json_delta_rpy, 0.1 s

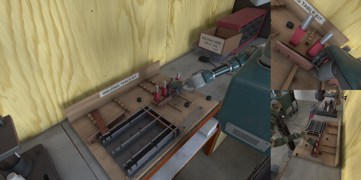R 472 -223 52, 18 -2 -98, 98 -7 18, 9, tips 15 35 125, 23 59 126, 7 59 125, -10 40 65, -21 39 60. Base. Camera 31 489 749, 58 -53 -62, -70 -71 -6

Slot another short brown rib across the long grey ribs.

{"arm": {"grip": 0.00}}
